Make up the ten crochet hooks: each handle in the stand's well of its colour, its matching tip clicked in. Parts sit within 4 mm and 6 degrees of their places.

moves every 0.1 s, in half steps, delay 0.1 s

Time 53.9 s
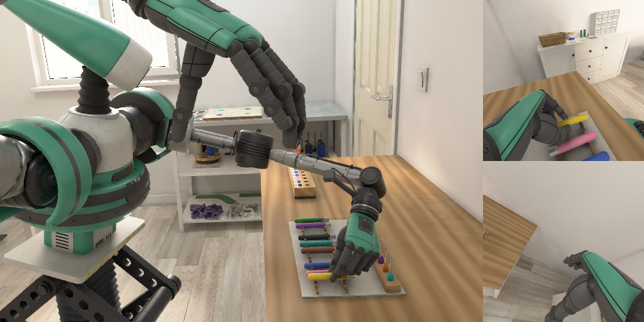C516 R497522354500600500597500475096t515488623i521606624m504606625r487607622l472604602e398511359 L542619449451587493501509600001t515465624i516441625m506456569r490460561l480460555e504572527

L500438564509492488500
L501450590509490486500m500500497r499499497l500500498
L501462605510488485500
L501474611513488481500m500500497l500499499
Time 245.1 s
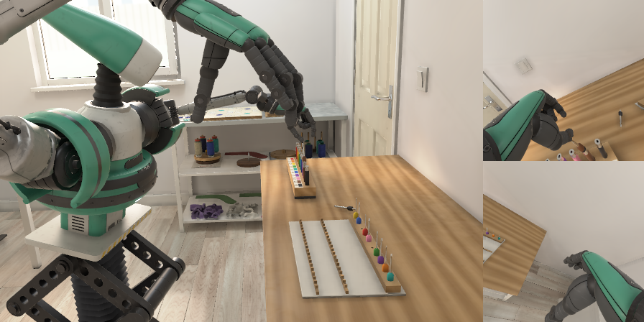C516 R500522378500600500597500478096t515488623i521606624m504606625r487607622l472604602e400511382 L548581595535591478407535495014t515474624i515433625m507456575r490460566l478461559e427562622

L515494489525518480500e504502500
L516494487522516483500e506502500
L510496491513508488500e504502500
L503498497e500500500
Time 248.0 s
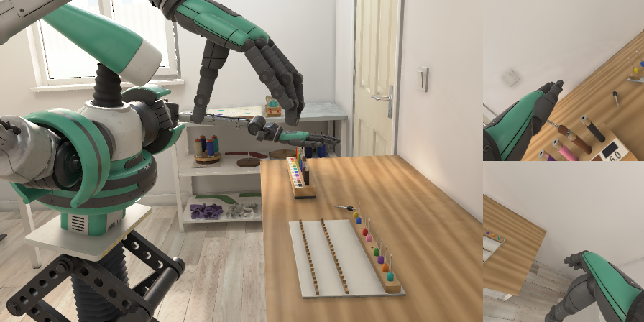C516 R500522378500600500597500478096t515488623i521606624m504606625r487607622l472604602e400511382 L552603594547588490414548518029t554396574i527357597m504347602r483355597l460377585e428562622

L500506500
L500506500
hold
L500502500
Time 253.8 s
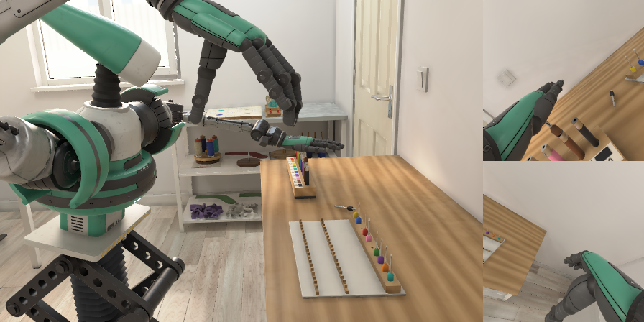C516 R499522378501600500597499478096t515488623i521606624m504606625r487607622l472604602e400511382 L554607590547588490414548519029t556396574i527357597m504347602r483355597l460377585e432563622

L499522493
L501524498
L506526507
L508526512
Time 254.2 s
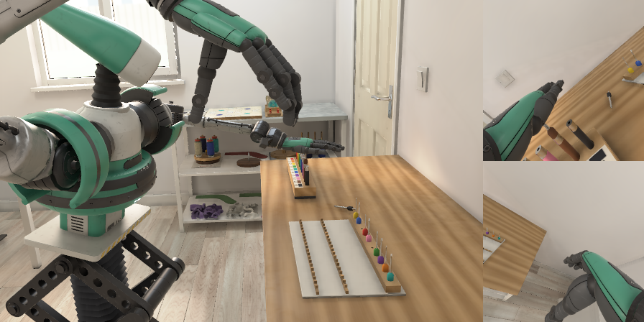C516 R499521378501600500597499478096t515488623i521606624m504606625r487607622l472604602e400511382 L554607588547588490414548519029t556396574i527357597m504347602r483355597l460377585e432564622

L506526513
L503526514
L500526515
L499526514
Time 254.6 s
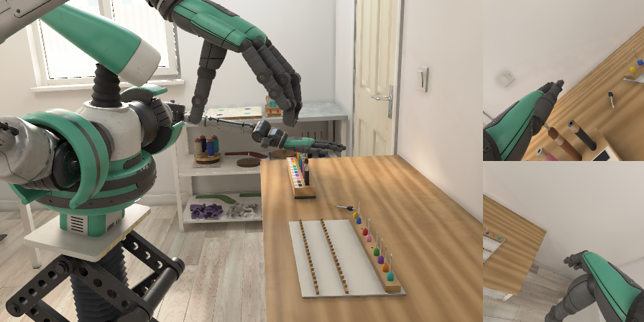C516 R499522378501600500597499478096t515488623i521606624m504606625r487607622l472604602e400511382 L556607589547588490414548519029t556396574i527357597m504347602r483355597l460377585e433563622

hold
hold
hold
L499520504
L496512500
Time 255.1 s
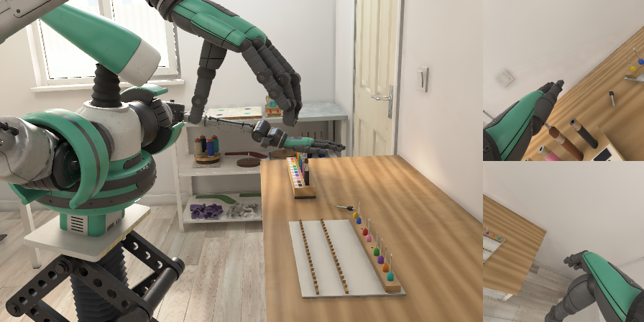C516 R499522378501600500597499478096t515488623i521606624m504606625r487607622l472604602e400511382 L555607590547588490414548519029t556396574i527357597m504347602r483355597l460377585e433563622

L496508500
L497502501
L498498499
L498492499
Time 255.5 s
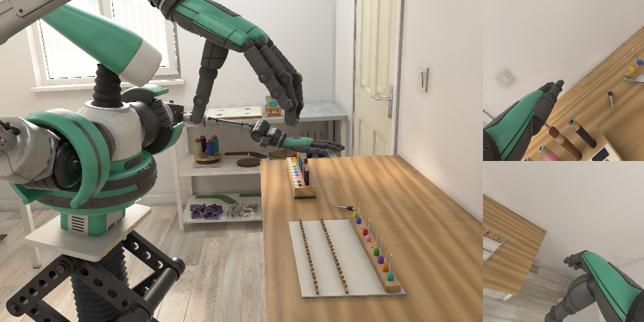C516 R500522378500600500597499478096t515488623i521606624m504606625r487607622l472604602e400511382 L555607589546588490414547518029t556396574i527357597m504347602r483355597l460377585e432563622

L500478500
L501462498
L499436491e496498500
L496416483e498502499
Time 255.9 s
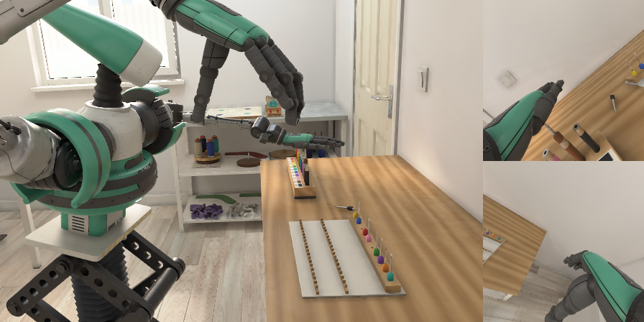C516 R500521378500600500597499478096t515488623i521606624m504606625r487607622l472604602e400511382 L555603589547588490414548518029t556396574i527357597m504347602r483355597l460377585e431563622

L495406470e504500500
L495410459e513498501
L497424460
L495448468
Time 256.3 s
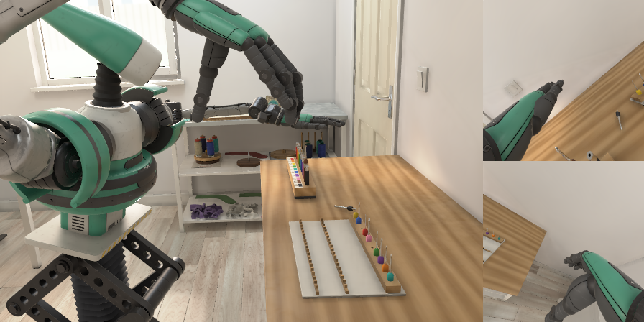C516 R500521378500600500597499478096t515488623i521606624m504606625r487607622l472604602e400511382 L554586584547588490414548518029t556396574i527357597m504347602r483355597l460377585e432563622

L498472482
L499492493
hold
L500500500
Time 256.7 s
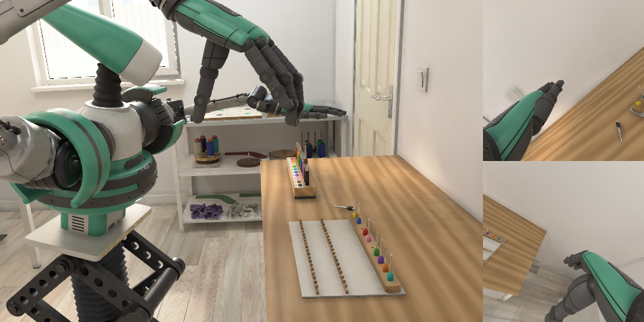C516 R500521378500600500597500478096t515488623i521606624m504606625r487607622l472604602e400511382 L553577579547588490414548518029t556396574i527357597m504347602r483355597l460377585e434562623

hold
Lt510508504i499505505m500502502r500502502
Lt523533520i498515515m501513511r500521516l501508507
Lt514563539i498524521m502530520r504572519l507543519
Lt481586545i498531521m502536519r507598485l516576500
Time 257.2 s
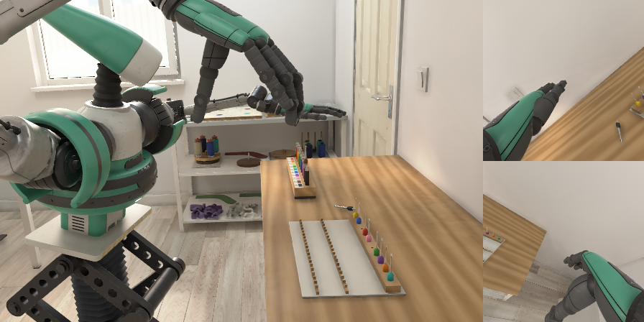C516 R500521378500600500597499478096t515488623i521606624m504606625r487607622l472604602e400511382 L553577579547588490414548518033t566404580i526362602m504350606r483360602l460379587e434562623

Lt441588532m501533512r506578456l517572469
Lt444557513i499515507r504535450l506542458
Lt465531499l505511472
Lt487511497l504500493
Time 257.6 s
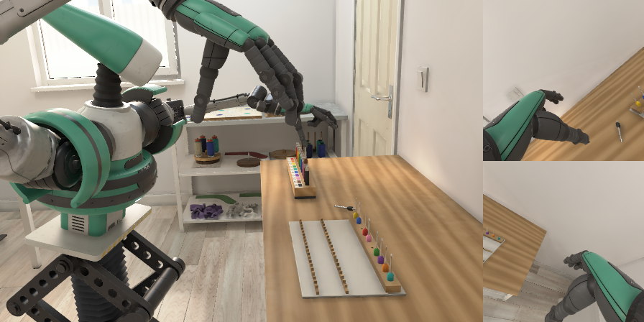C516 R500521378500600500597500478096t515488623i521606624m504606625r487607622l472604602e400511382 L553577579547588490414548518094t528501626i524392623m506391625r490459575l475461570e434562623

Ll502499497
hold
Ll501500498
Ll500500499
hold
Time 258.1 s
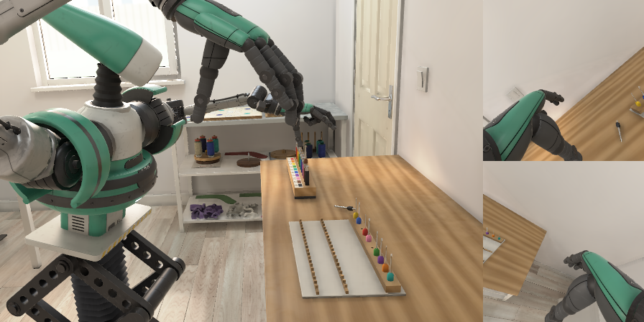C516 R500522378500600500597500478096t515488623i521606624m504606625r487607622l472604602e400511382 L553577579547588490414548518096t515512623i524394624m506393625r490460566l478461560e434562623

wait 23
L502500484t500494501i500506501m500503500
L508500462501502503500t500488501i500512501m500508500
L514498437504508506500t500485501i500515501m500512500
L518498417505510509500t500487500i500512500m500512500
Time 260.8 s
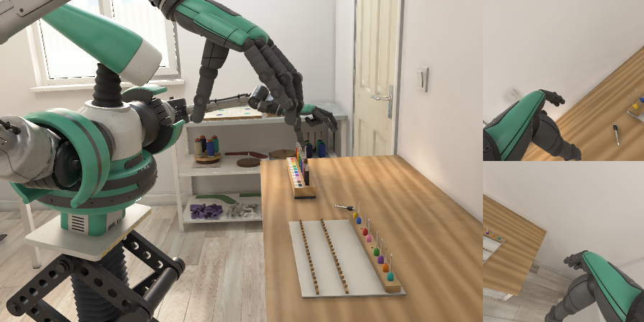C516 R500521378500600500597499478096t515488623i521606624m504606625r487607622l472604602e400511382 L554577573546588490414547519087t515504624i524404625m506398625r490460566l478461560e436561623

L522498401505512509500t500488500i500512500m500512500
L523498393505516509500t500486500i500512500m500512500
L523498389506518511500t500485500i500512500m500512500
L523498389507518514500t500487500i500512500m500512500
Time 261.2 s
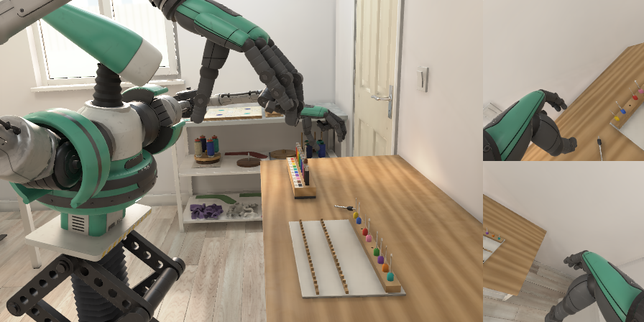C516 R500522378500600500597499478096t515488623i521606624m504606625r487607622l472604602e400511382 L559577552538592489413540530056t515487624i524419625m506414625r490460566l478461560e452553620

Re500500500 L525498389507520514500t500490500i500512500m500512500e592450453
L525498389508520512500t500491500i500512500m500512500e589450445
L525494389508520512500t500492500i500505500m501512500e584450435
L523498389507520514500t500497500i500504500m501505500e582456425
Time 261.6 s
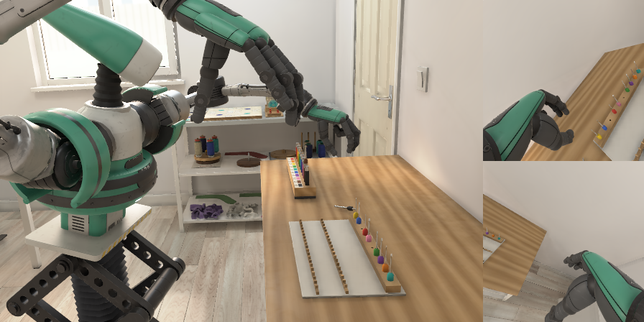C516 R500522378500600500597499478096t515488623i521606624m504606625r487607622l472604602e400511382 L564577529527596490415529545028t515474624i524434626m506429626r490460566l478461560e472543611

L524496391507522514500t500497500m500506500
L524500391507520514500t500498499i500504499m500502499l501500499
L522502397506518511500t500499500i500501500m500503500l501500500
L518510406505516509500t500497499i500502499m500501499
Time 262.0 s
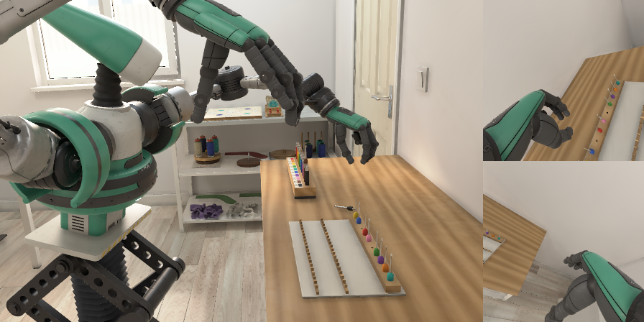C516 R500522378500600500597499478096t515488623i521606624m504606625r487607622l472604602e400511382 L568577509517598493420518557020t515471624i524436625m506435625r490460566l478461560e489535593

L515528429503514508500t500494498i499503499m500503499r500500498l500500498e537498433
L510548452503512508500t499500500i500499500m500501500r500499500l499500500
L507572477504512506500t500502501i500498501m500500501r500500501l500500501
L504590491504512506500r500500501l500500501
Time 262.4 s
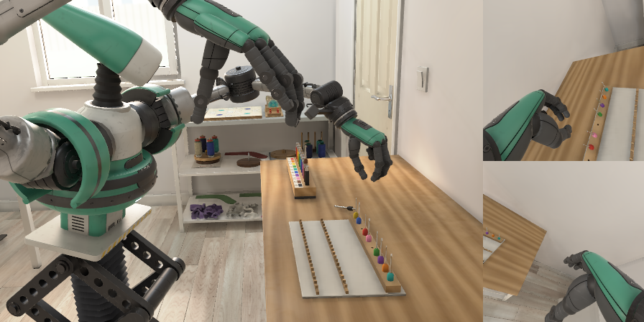C516 R500522378500600500597500478096t515488623i521606624m504606625r487607622l472604602e400511382 L571582493509599495425510566013t515467623i523439624m506437624r490460565l479461559e498535578

L502586501504510506500
L500570500502508505500
L500548500e505514493
L500530500
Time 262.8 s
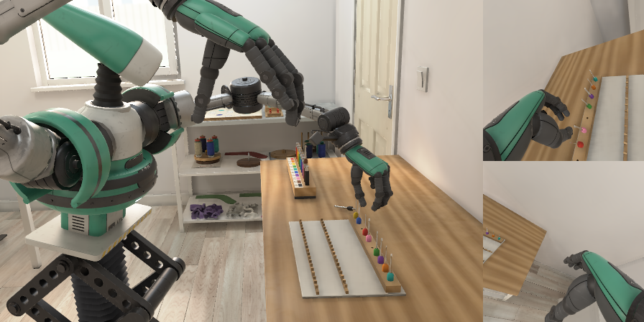C516 R500522378500600500597500478096t515488623i521606624m504606625r487607622l472604602e400511382 L572600491504600497430505572019t515470624i524436626m506436626r490460566l478461560e500542575

L499516502
L497510501
L499504502
hold
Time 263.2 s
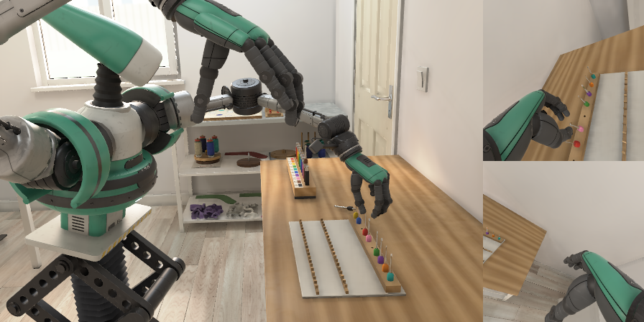C516 R500522378500600500597500478096t515488623i521606624m504606625r487607622l472604602e400511382 L571605491504600497431505572019t515470624i524436626m506436626r490460566l478461560e501543575

hold
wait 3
L498518499
L497540501
L499556502
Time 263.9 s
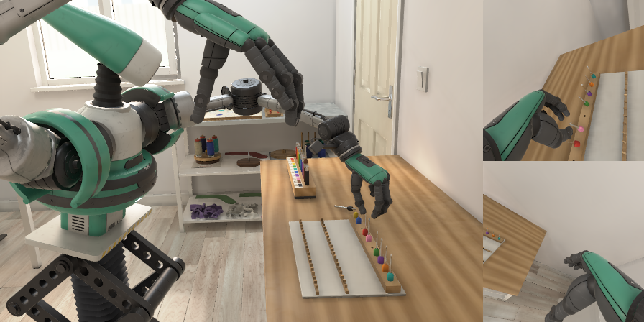C516 R500522378500600500597499478096t515488623i521606624m504606625r487607622l472604602e400511382 L571606492504600497431505572019t515470624i524436626m506436626r490460566l478461560e501544575

L500558500500502500500
L500552500
L500538500
L500522500
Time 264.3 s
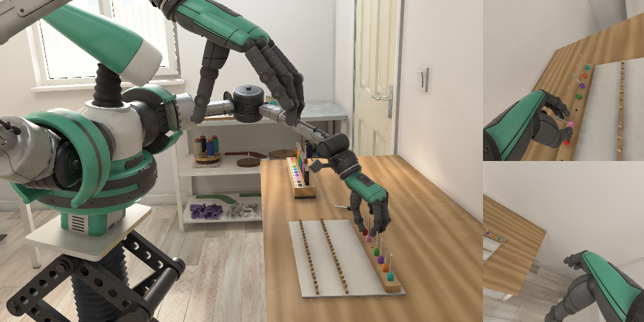C516 R500522378500600500597500478096t515488623i521606624m504606625r487607622l472604602e400511382 L571617492504600498431504572019t515470624i524436626m506436626r490460566l478461560e502549574

L498510499
hold
hold
L500500500
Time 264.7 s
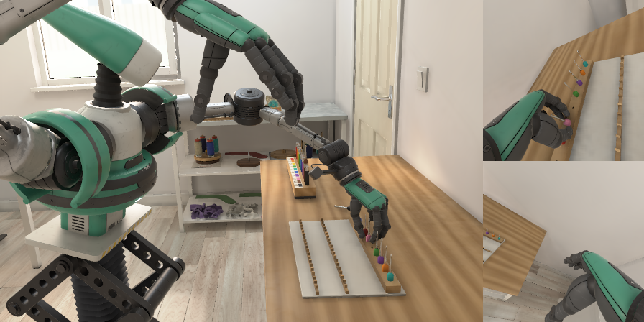C516 R500522378500600500597500478096t515488623i521606624m504606625r487607622l472604602e400511382 L571621492504600497431504572019t515470624i524436626m506436626r490460566l478461560e502551573

hold
Lt500497500i500503500m500503500
Lt500494500i500506500m500506500
hold
Lt500495500i500506500m500506500
Lt500495500i500506500m500506500
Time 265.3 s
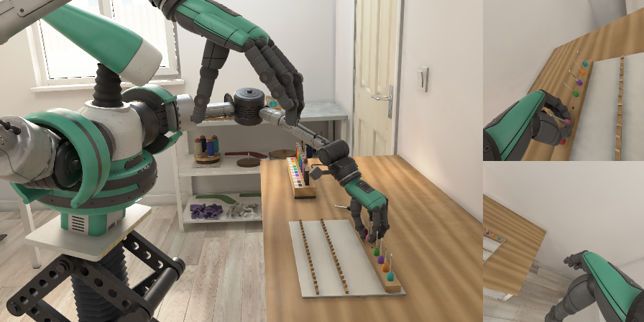C516 R500522378500600500597500478096t515488623i521606624m504606625r487607622l472604602e400511382 L571621492504600497431505572011t515467625i524440626m506440626r490460566l478461560e502551573

Lt499500500i500506500m500501500
Lt500495498i499503499m500503498
Lt501488495i499504497m499505496r500500498l501500498
Lt502482494i498506497m499508496r500500497
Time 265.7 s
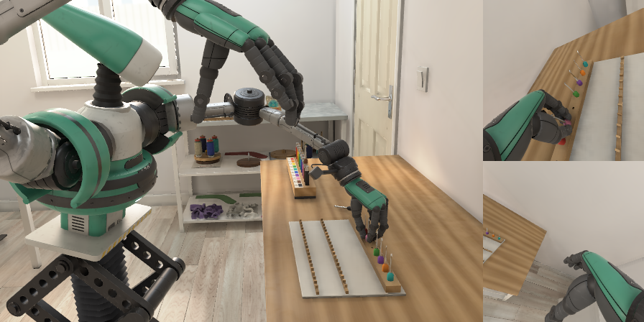C516 R500522378500600500597500478096t515488623i521606624m504606625r487607622l472604602e400511382 L571621492504600497431505572007t515466625i524445626m507443626r490460566l478461560e502551573

Lt501486495i499505497m499506497r500500497l501499497
Lt501488496r500500497
L500492500i498506497r500500497l501500498e501488498
L500482500i498507498r500500497l500500498e500484500
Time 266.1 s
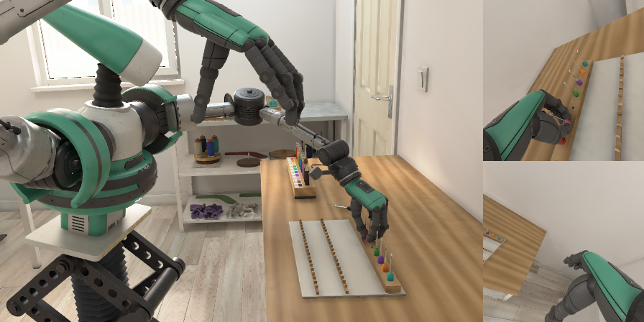C516 R500522378500600500597500478096t515488623i521606624m504606625r487607622l472604602e400511382 L571621492504600497431504572004t515463624i524444625m506444625r490460563l479460557e502551573

L500464500
L499446502r500500497l500500498
L499424502
L498410506502498501500r500499497l500499498
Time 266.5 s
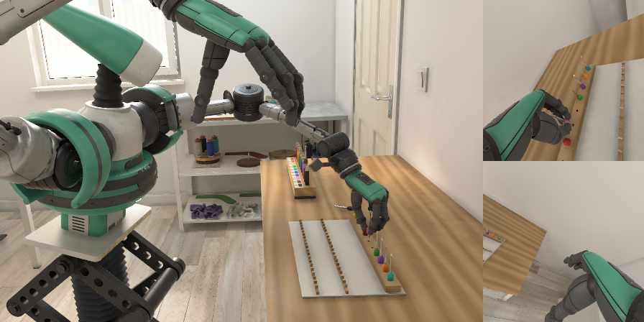C516 R500522378500600500597500478096t515488623i521606624m504606625r487607622l472604602e400511382 L571614492504600497431505572004t516463624i524444626m506444625r490460560l479460554e501547574

L494408521500494500500e487460523
L489418543500490500500e478462539
L485432569500484500500r500499499l500499498e466470559
L481444591500478500500e457476571
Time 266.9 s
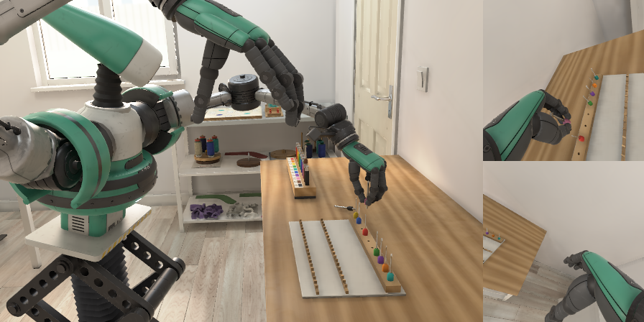C516 R500522378500600500597500478096t515488623i521606624m504606625r487607622l472604602e400511382 L570596496504600498428505570004t516463624i524444626m506444625r490459557l478459552e498540580

L478454603500474500500t500487496i498509497m500507497r499499499
L477464607500472500500t501485494i498509496m500508496r499499499
L476470609500468500500t501484494i498510496r499498499
L475474611500466500500
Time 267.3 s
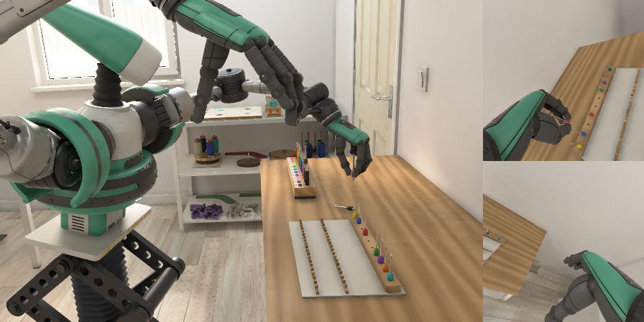C516 R500522378500600500597500478096t515488623i521606624m504606625r487607622l472604602e400511382 L566586517505600498417506556003t515463624i524444625m506444625r490458556l478458551e488537595

L475476613500466500500
L475478613499464502500
L477478611499462502500
L477478611500462500500
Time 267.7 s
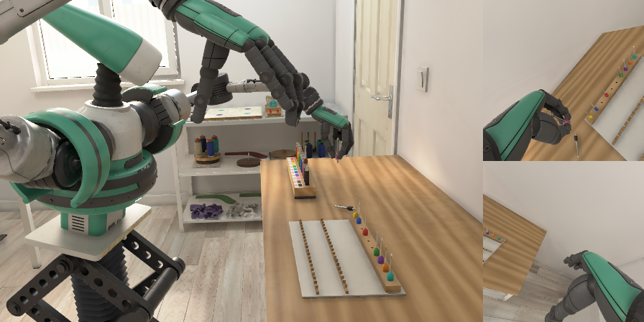C516 R500522378500600500597500478096t515488623i521606624m504606625r487607622l472604602e400511382 L561581537506600498407507536003t515463624i524444625m506444625r490457556l478458551e474541609

L477480611500464500500
L475482613500464500500
L474486614500464500500
L476488613500466500500
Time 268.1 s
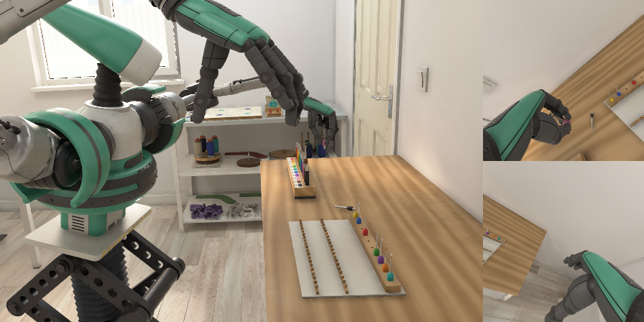C516 R500522378500600500597500478096t515488623i521606624m504606625r487607622l472604602e400511382 L555576564507600499400507506003t515463624i524444625m506444625r490457556l478458551e461547617

L476494613500468500500
L475502613502470501500e450534512
L478512605502474501500e454538507
L481524591500478500500
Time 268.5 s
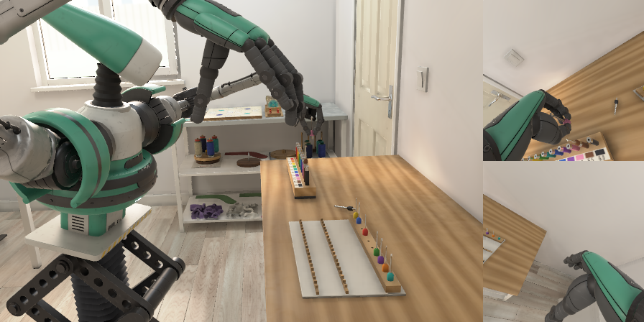C516 R500522378500600500597500478096t515488623i521606624m504606625r487607622l472604602e400511382 L550575587508600500402508483003t515463624i524444625m506444625r490457556l478458551e450554621

L486540561500482500500
L490560535502486501500
L497566514
L501566503
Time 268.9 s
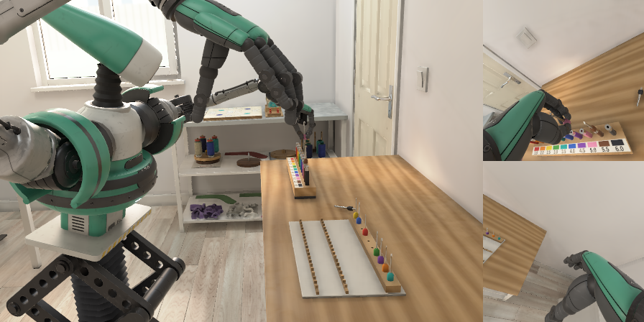C516 R500521378500600500597499478096t515488623i521606624m504606625r487607622l472604602e400511382 L547584602507600501405507470003t515463624i524444625m506444625r490457556l478458551e442559622

L500552500500500500500
L500534500e494508500
L498520499e496512499
L501510498e496506500
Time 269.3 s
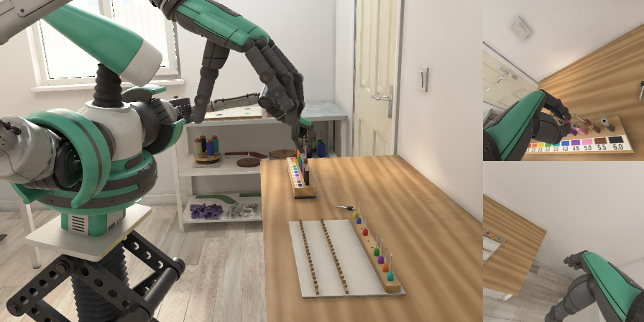C516 R500522378500600500597500478096t515488623i521606624m504606625r487607622l472604602e400511382 L547595602507600501405507469003t515463624i524444625m506444625r490457556l478458551e440560622

hold
hold
hold
hold
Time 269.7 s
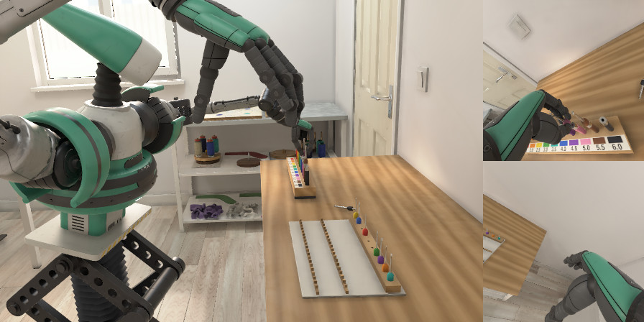C516 R500522378500600500597500478096t515488623i521606624m504606625r487607622l472604602e400511382 L547596602508600501405508469003t515463624i524444625m506444625r490457556l478458551e440561622

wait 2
L497500497
L495502496502498501500
L496506499
L499508502
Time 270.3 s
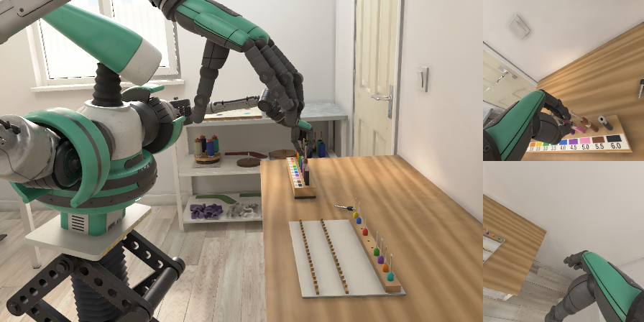C516 R500522378500600500597500478096t515488623i521606624m504606625r487607622l472604602e400511382 L546596601508600502405508468003t515463624i524444625m506444625r490457556l478458551e440561622

L501510503
L500510500
L498510499
L498510499
